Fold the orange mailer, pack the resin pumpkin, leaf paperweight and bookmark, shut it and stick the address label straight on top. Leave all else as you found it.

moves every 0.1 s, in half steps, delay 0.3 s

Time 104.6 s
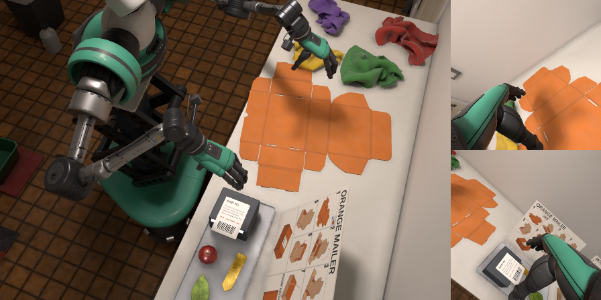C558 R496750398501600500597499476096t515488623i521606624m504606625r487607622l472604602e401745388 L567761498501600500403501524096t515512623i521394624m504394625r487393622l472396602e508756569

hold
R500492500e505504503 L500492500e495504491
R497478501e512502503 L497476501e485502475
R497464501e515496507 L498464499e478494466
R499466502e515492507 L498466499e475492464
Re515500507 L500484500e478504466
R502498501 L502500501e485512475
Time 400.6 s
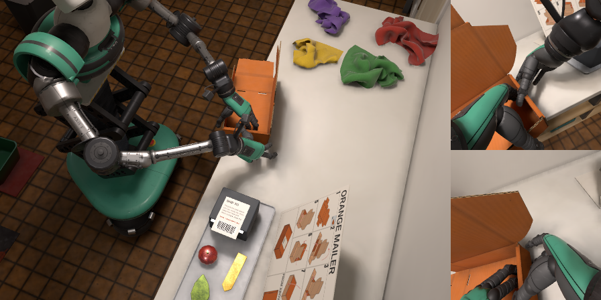C558 R524802461514556581582540459096t513474617i520599626m504632619r489551622l482534583e414760414 L507804469487596475407497536096t517513622i511403626m503392625r487393622l472396602e459784566

Li523505502
Lt497497500i524504502
R497516534505496494500 L489494477i523505502
R495518535504496486500 L489498477t497497501
R493520534502498481500 L489502477t497497501i524504502
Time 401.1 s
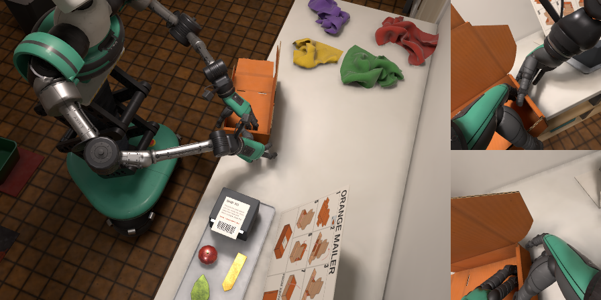C558 R524802461514557581582540458096t512474617i520599626m504632619r489551622l482534583e414759414 L506804469487596475407497536096t516511623i511402625m503392625r487393622l472396602e459784566

R493522534501498478500 L489506477
R493526534500496476500e484520497 L489510477
R495530535501496474500 L490512478t497496501i524503501
R495532535501498478500 L490514478i524502500
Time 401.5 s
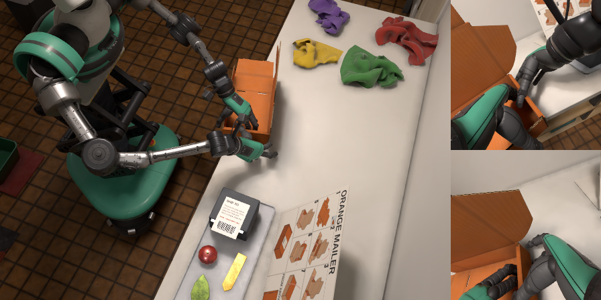C558 R524802461517557581584534458096t515474617i520599626m504632619r488551622l482534583e413760413 L506804469488596475407497536096t515512622i511403625m503392625r487393622l472396602e459784566

R497532536500498485500 Li524501500
hold
Lt498497500i524503502
Li524504502
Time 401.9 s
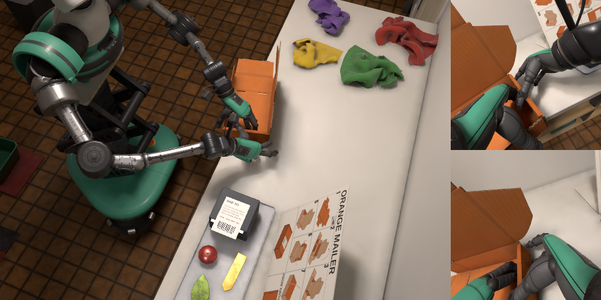C558 R523802461523556580587524458096t523473617i520599626m504632619r488551622l482534583e409761411 L506805469489596474407499535096t515511623i511402625m503391625r487393622l472396602e459784567

Li523505502
Lt498498500i523505502
Lt498498501
Li523506503
Li523506502
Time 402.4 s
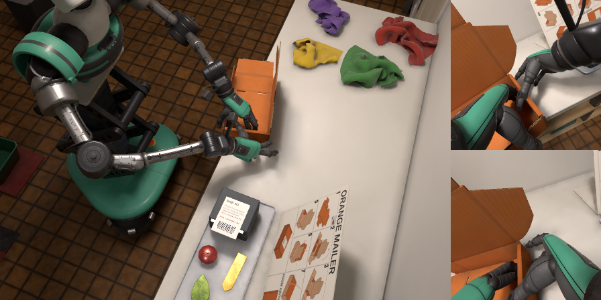C558 R523802461524557579587523457096t523472616i520599626m504632619r488551622l482534583e409761411 L506805469489596474407499536096t516509623i511402625m503391625r487393622l472396602e459785567

Li523505502
Lt497496501i524503501
Li524501500
Li524499500
Li525497499
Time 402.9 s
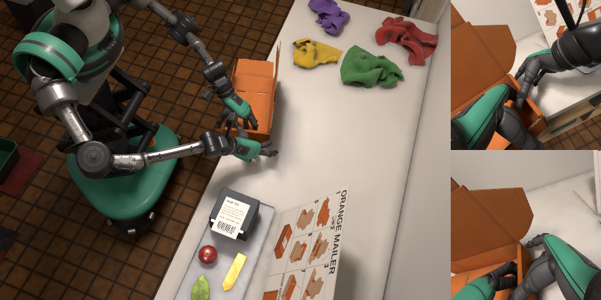C558 R523802461524557579587523457096t523472616i520599626m504632619r488551622l482534583e409761411 L506805469488596474407498536096t516512622i511404626m504392625r487393622l472396602e459785567

Li525496499
R498532532 L491512481i526494498
R498532528 L492510483t498497500i526493498
R497532525 L494508489i526492498
R496534522 L496508494i527491497
R495534520 L497506496i527490497
R494534517 L499504497i525490496
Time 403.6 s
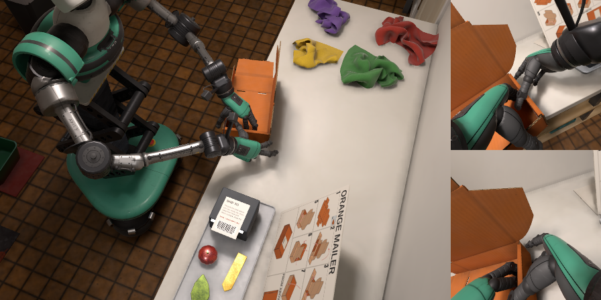C558 R523802461524556579587523457096t523472616i520599626m504632619r488551622l482534583e409761411 L506805469488596474407498536096t515510623i511402625m504391625r487393622l472396602e459785567

R495534515 L500502496i523490496
R494534513 L502500496i522491495
R495534511 L500498496t498499500i522491495
Li520491495
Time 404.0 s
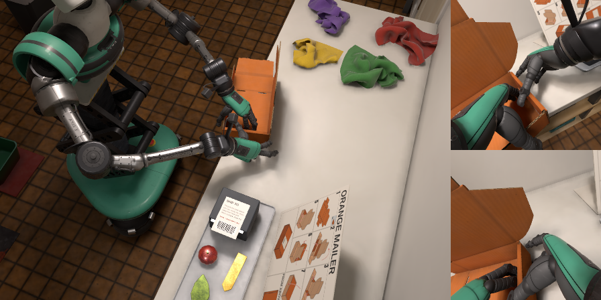C558 R523802461524556579587524457096t523472616i520599626m504632619r489551622l482534583e409761411 L506805471487596474407498537096t515509623i517398625m504393625r487393622l472396602e459785569

R494534513
L500498487i516491495
hold
hold
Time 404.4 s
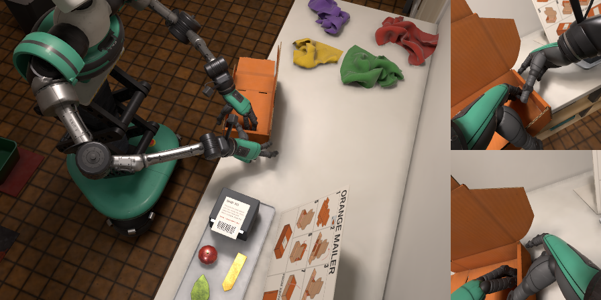C558 R523802460524555580587524457096t524471616i520599626m504632619r489550622l482534583e409761411 L506806473486596475407496538096t516509623i524396625m504394625r487393622l472396602e459785570

Li514491495
hold
Li513491495
Li513490495
Li512490495
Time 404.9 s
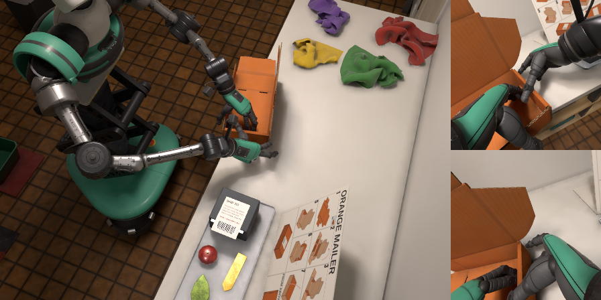C558 R523802460524555580587524457096t524471616i520599626m504632619r489550622l482534583e408761411 L506806473486596475408496538096t516509623i525395625m504394625r487393622l472396602e459785570

Li511490494
hold
Li510489494
Li510489494
Li509489494
hold
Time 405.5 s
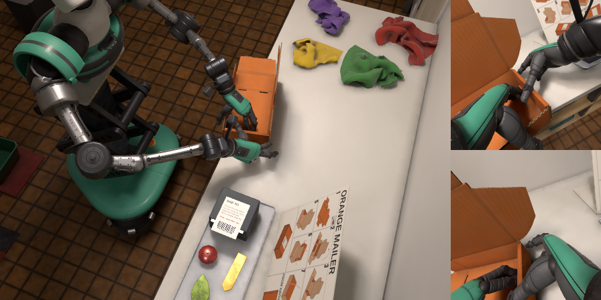C558 R523802460524555580587524457096t524471616i520599626m504632619r489550622l482534583e408761411 L506806473485596475408496539096t515509623i524395625m504394625r487393622l472396602e459785570

Li509488494
Lt499499500
Li509488494
hold
hold
hold
Lt500499500i509487494
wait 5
Li509487494
hold
hold
hold
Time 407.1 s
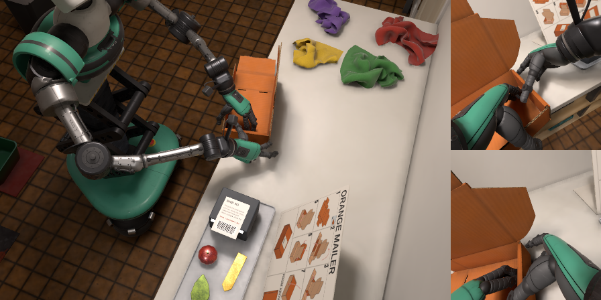C558 R523802460524555580587524457096t524472616i520599626m504632619r489550622l482534583e408761411 L506805473485595474408496540096t515508622i521394624m504394625r487393622l472396602e459785570

hold
hold
Lt500500501i509488494
hold
hold
Lt500499500
Li509490495
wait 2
Lt499499500
hold
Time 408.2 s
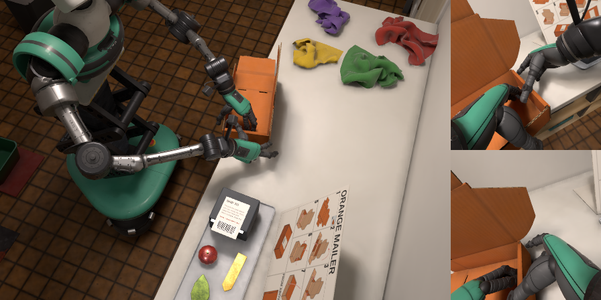C558 R523802460524555580587524458096t523472616i520599626m504632619r489550622l482534583e408761411 L506805472485595474408497540096t516509623i521393624m504394625r487393622l472396602e459785570

hold
Li508490495
hold
hold
Li509490495
Li509491495
Lt498499500
hold
hold
Li509491496
hold
hold
hold
hold
Li509492496
hold
hold
hold
hold
Lt499499500
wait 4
Li509492497
hold
Lt500500501
hold
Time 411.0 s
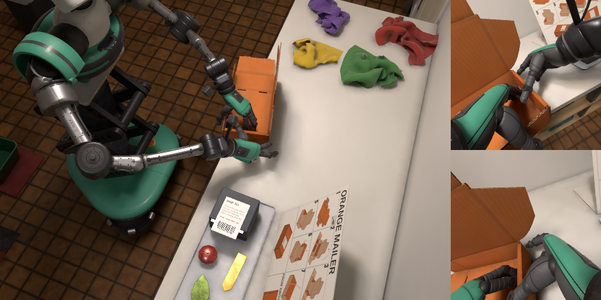C558 R523802460524555580587524457096t524472616i520599626m504632619r489550622l482534583e408761411 L506805472486595474408497540096t515508622i521394624m504394625r487393622l472396602e459785570

Lt500499500
Li509494497
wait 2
Lt499499500i509496499
Li509497499
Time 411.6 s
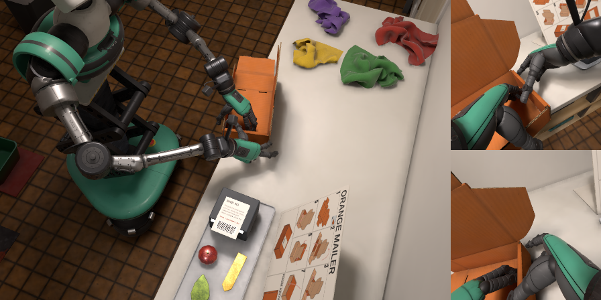C558 R523802460524555580587524458096t523472616i520599626m504632619r489550622l482534583e408761411 L506805472486595474408497540096t516509622i521393623m504394625r487393622l472396602e459785570

Li509498499
Li509499499
Lt498500500i508502501
Li508505502
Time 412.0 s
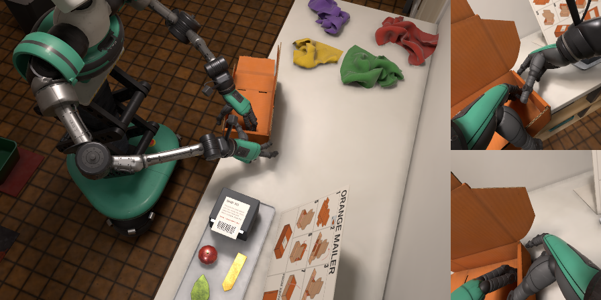C558 R523802460524555580587524458096t523472616i520599626m504632619r489550622l482534583e408761411 L506805472486595474408497540096t516508622i521393623m504394625r487393622l472396602e459785570

Li508507503
hold
Li507507502
Li507507502
Li507507502
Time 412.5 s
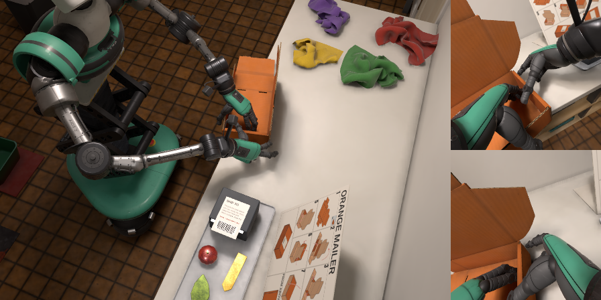C558 R523802460524555580587524458096t524471616i520599626m504632619r489550622l482534583e408761411 L506805472486595474408498539096t516509622i521395624m504394625r487393622l472396602e459785570

hold
Li507507501
Li506507501
Li506506501
hold
Li505505501
Li505506502
Li505507502
hold
Li504506501
Li504504501
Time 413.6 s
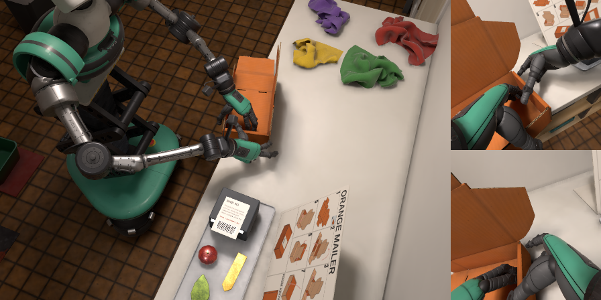C558 R523802460524555580587524458096t523471616i520599626m504632619r489550622l482534583e408761411 L506805472487595473408498540096t515509622i522402626m504394625r487393622l472396602e459785570

Li504504501
hold
Li504501500
Li504500500
hold
Li504500500
Li504499500
hold
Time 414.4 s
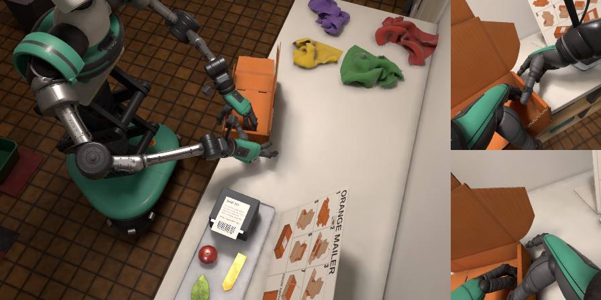C558 R523802460524555580587524458096t523471616i520599626m504632619r489550622l482534583e408761411 L506805472486595473408498540094t515509622i521405627m504394625r487393622l472396602e459785570

Lt500499501
Lt500499500i504497499
hold
Li503497499
Li503496499
hold
Li504497500
hold
Li504498500
hold
Li504498500
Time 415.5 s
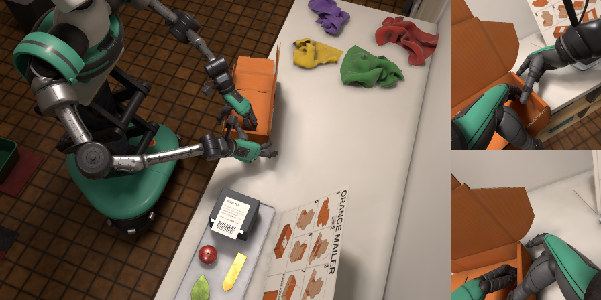C558 R523802460524555580587524458096t523472616i520599626m504632619r489550622l482534583e408761411 L506805472486595473409498541094t515508622i521404626m504394625r487393622l472396602e459785570

Li504497499
Li504497500
Li504497499
hold
Li504495498
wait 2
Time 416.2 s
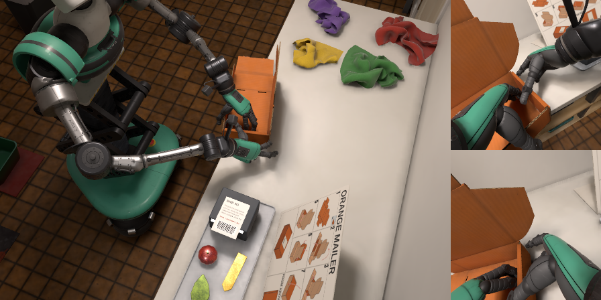C558 R523802460524555580587524458096t523472616i520599626m504632619r489550622l482534583e408761411 L506805472486595473409498541094t515508622i520405627m504394625r487393622l472396602e459785570

Li504496500
Li504497500
hold
Lt500500501i504497500
hold
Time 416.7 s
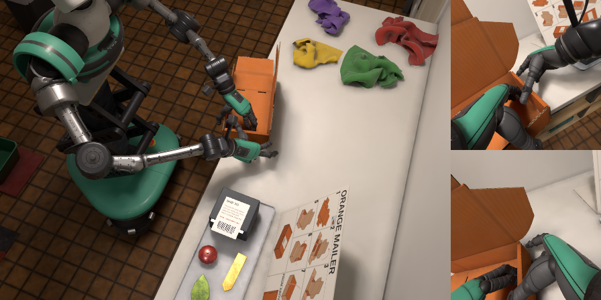C558 R523802460524555580587524458096t523472616i520599626m504632619r489550622l482534583e408761411 L506805472486595473409498541094t515508622i521404626m504394625r487393622l472396602e459785570

hold
R494534513 L504502497t500498500
R495534511 L504502500i505496499
R494534508 L504502500i505495498
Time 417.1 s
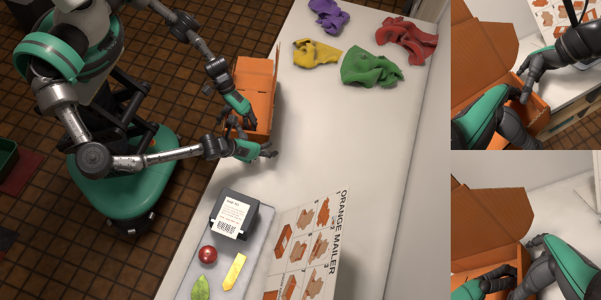C558 R523802460524555580587524458096t523472616i520599626m504632619r489550623l482534583e408762411 L506805472486595473409498541096t516510622i520405627m504394625r487393622l472396602e459785570

R493534506 L504502500i504494498
L504502500
hold
Lt498499500i502495499
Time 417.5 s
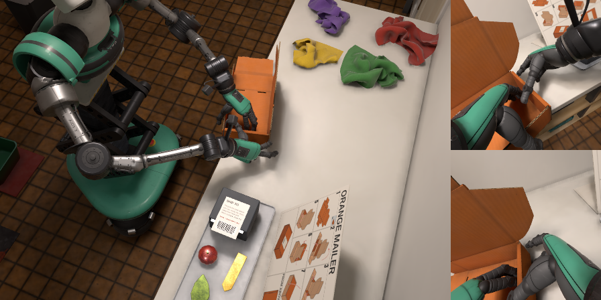C558 R523802460524555580587524458096t524471616i520599626m504632619r489550623l482534583e408762411 L506805473486595474409498541095t517509622i522404626m504394625r487393622l472396602e459785571

Li502496499
hold
Lt498500500i501497499
Lt497500500i501497500
Li501498500
Li501499500
L505502498i501499500
hold
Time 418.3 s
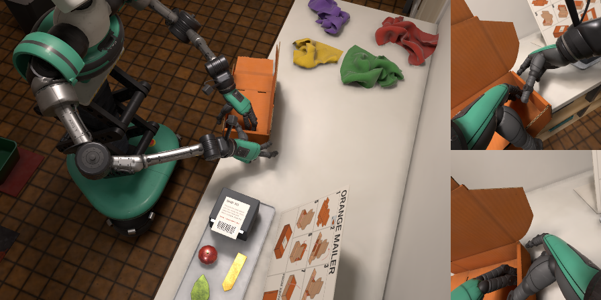C558 R523802460524555580587524458096t524472616i520599626m504632619r489550623l482534583e408762411 L506805473485595474409497541095t516508622i522403626m504394625r487393622l472396602e459785571

Li501498500
Li500499500
Li500498499
Li501497499
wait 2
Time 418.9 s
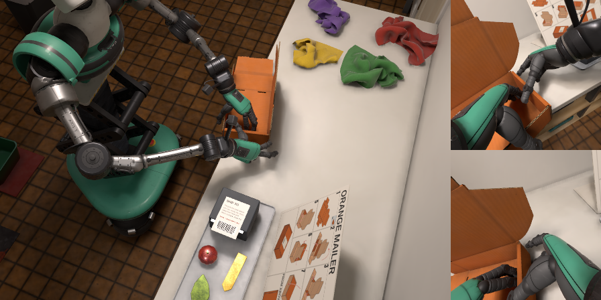C558 R523802460524555580587524458096t524472616i520599626m504632619r489550623l482534583e408762411 L506805473486595474409498541095t515509622i521404627m504394625r487393622l472396602e459785571

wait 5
Li501498500
hold
Lt499499500
hold
hold
Li502497499
Li502496499
hold
Li501498500
hold
Li501497499
Li502496498
Li502495498
Li502495499
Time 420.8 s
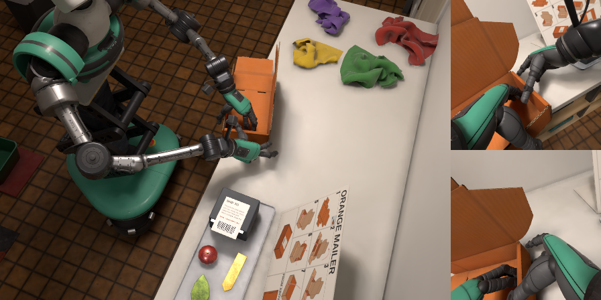C558 R523802460524555580587524458096t524472616i520599626m504632619r489550623l482534583e408762411 L506805473486595473409498542094t516508622i521404627m504394625r487393622l472396602e459785571

Li501497500
hold
Li501499500
hold
hold
Li502499500
hold
Li502500500
hold
hold
Li501500500
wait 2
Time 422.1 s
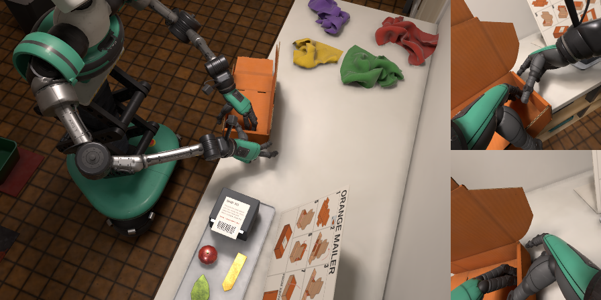C558 R523802460524555580587524458096t524472616i520599626m504632619r489550623l482534583e408762411 L506805473486595473409498541094t516508622i521403626m504394625r487393622l472396602e459785571

Li501501500
hold
Li501501501
Li501501501
Li501502501
Li501501500
Li501500500
hold
Li501499500
Li501498499
Li502497499
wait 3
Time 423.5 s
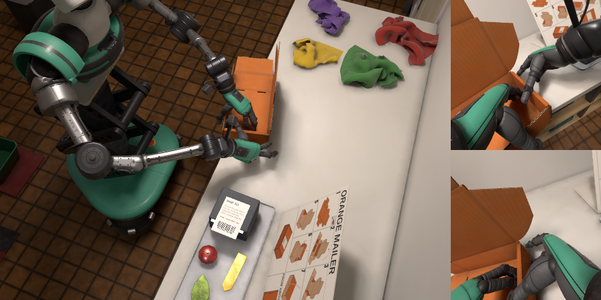C558 R523802460524555580587524458096t524472616i520599626m504632619r489550623l482534583e408762411 L506805473486595473409498542094t516508622i521405627m504394625r487393622l472396602e459785571

hold
hold
Li501498500
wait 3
Lt498499500
Li501497499
hold
hold
Li501498500
Li501499500
hold
Li501497499
Li501497500
Li501498500
Li501497499
Li501495498
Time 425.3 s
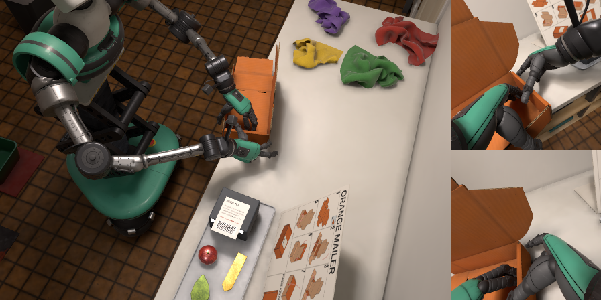C558 R523802460524555580587524458096t524472616i520599626m504632619r489550623l482534583e408762411 L506805473486595473409498542094t515508622i521404626m504394625r487393622l472396602e459785571

hold
Li501497500
Li501499500
hold
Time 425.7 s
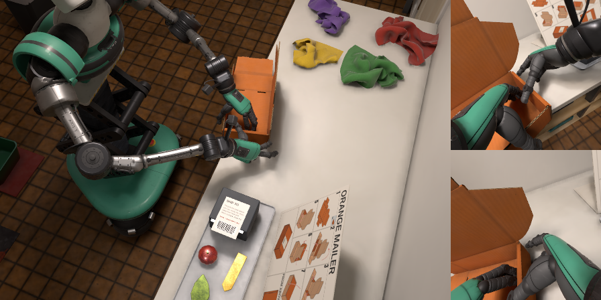C558 R523802460524555580587524458096t524472616i520599626m504632619r489550623l482534583e408762411 L506805473486595473409498542094t515508622i520403626m504394625r487393622l472396602e459785571

Lt499500500i502497499
Li501498500
Li501499500
hold
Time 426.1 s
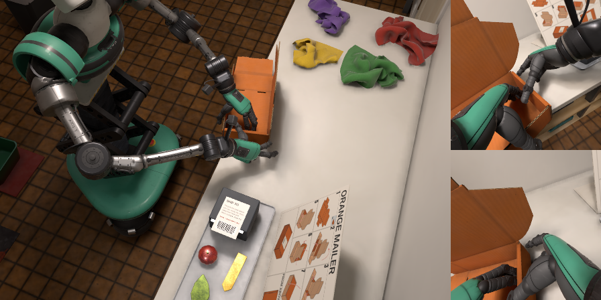C558 R523802460524555580587524458096t524472616i520599626m504632619r489550623l482534583e408762411 L506805473486595473409498541095t515508622i520403626m504394625r487393622l472396602e459785571

Li502497499
Li502498499
Li502497499
Li502498500
hold
Li502499500
Li502499500
Li502500500
Li501501500
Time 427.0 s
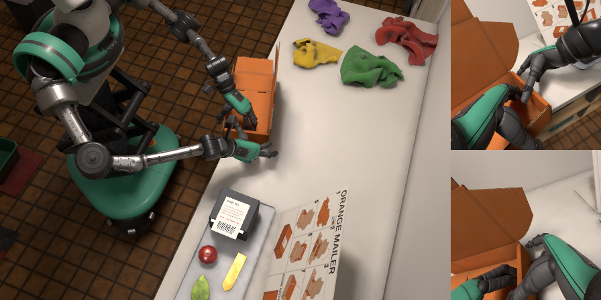C558 R523802460524555580587524458096t524472616i520599626m504632619r489550623l482534583e408762411 L506805473486595473409498541095t515509622i521403626m504394625r487393622l472396602e459785571

hold
Li501499500
Li501500500
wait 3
Li502501500
Li502501501
hold
Li501502501
hold
Li501500500
hold
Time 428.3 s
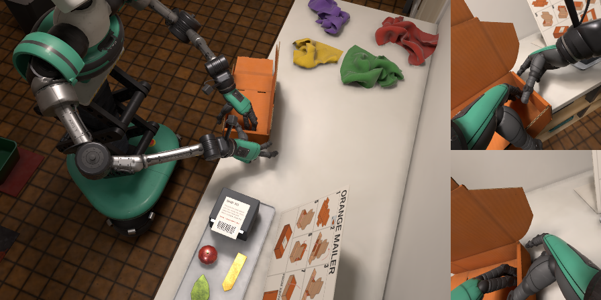C558 R523802460524555580587524458096t524472616i520599626m504632619r489550623l482534583e408762411 L506805473486595473409498541095t516509622i521404627m504394625r487393622l472396602e459785571

Li502499499
Li502498499
hold
Li501501501
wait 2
Li501498499
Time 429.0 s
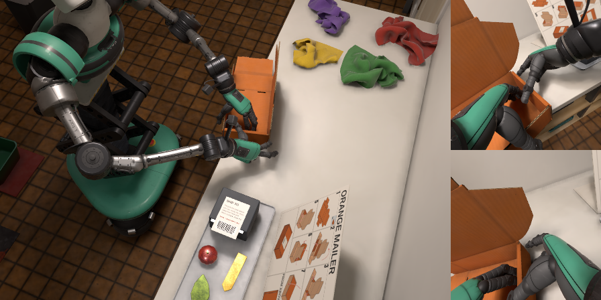C558 R523802460524555580587524458096t524472616i520599626m504632619r489550623l482534583e408762411 L506805473486595473409498541095t516509622i521404626m504394625r487393622l472396602e459785571

Li501497499
Li501496499
Li501498500
hold
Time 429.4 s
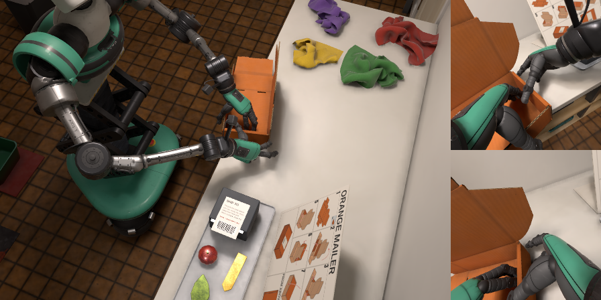C558 R523802460524555580587524458096t524472616i520599626m504632619r489550623l482534583e408762411 L506805473486595473409498541094t516509622i521404627m504394625r487393622l472396602e459785571

Li502497499
Lt498499500i502496499
hold
Li502497499
Li502496499
Li501497499
Ri502506499r500495496 Li501498500
Rr500493495 Li501499500
Ri501504499r500493496
Li501497499
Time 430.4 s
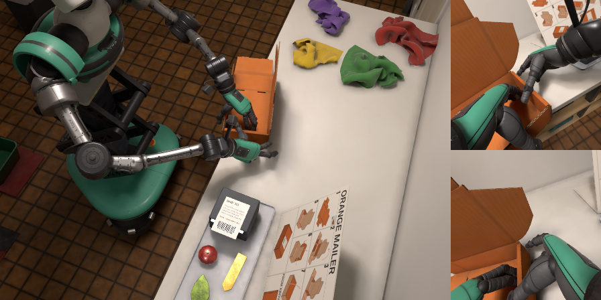C558 R523802460524555580587524458096t524472616i520599626m504632619r489550623l482534583e408762411 L506805473486595473409498541095t515508622i521403626m504394625r487393622l472396602e459785571

Rr501496497 Li501497500
Rr501496497 Li501498500
R494532504r500495497 Li501497499
Lt499500500i502496498
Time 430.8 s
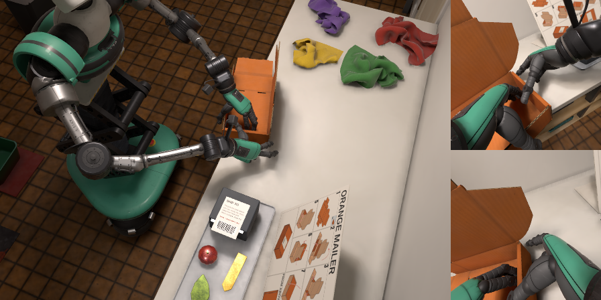C558 R523802461524554581588524458096t524471616i521604625m504632619r488547620l482534583e408762411 L506805473486595473409498542094t515508622i521404626m504394625r487393622l472396602e459785571

Li502495498
Lt500499500i502498500
hold
Li501500501
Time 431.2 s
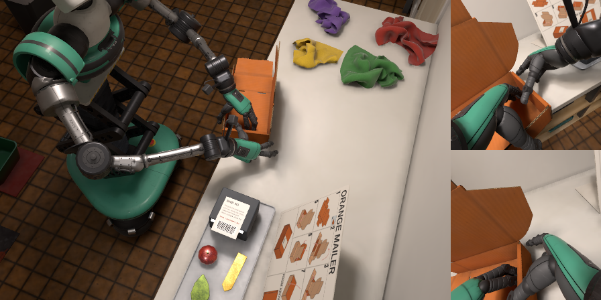C558 R523802461523554581588524458096t524471616i521604625m504632619r488544618l482534583e409762411 L506805473486595473409498542095t515508622i521403626m504394625r487393622l472396602e459785571

Li501498500
Li501497499
Li502496499
R495528502497498488500 Li502495499
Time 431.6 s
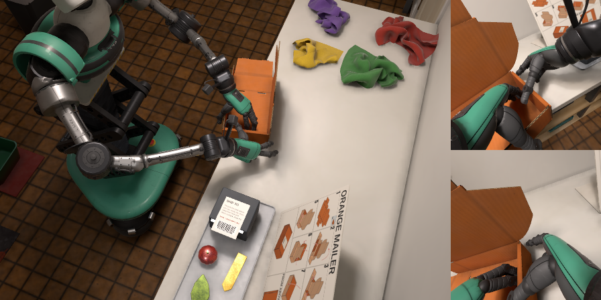C558 R523802461523554581588524459096t524471616i521604625m504632619r488544617l482534583e409762411 L506805473486595473409498542094t515508622i521403627m504394625r487393622l472396602e459785571

R495522502497496483500 Lt500500501
R495518502497496479500 Li502495498
R496516503497496479500 Li502495498
R498516504496492480500 Li502494498
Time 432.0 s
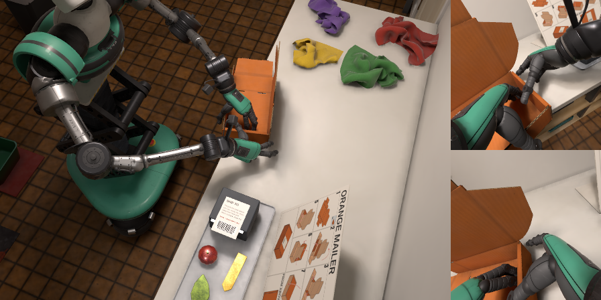C558 R523802461524554581588523459096t524471616i521604625m504632619r488544617l482534583e408762411 L506805473486595473409498542095t515508622i521403627m504394625r487393622l472396602e459785571

R499518506498490486500
R498520508499488488500 Li502496499
R498518510501488489500
R499518511501486489500 Li502497499
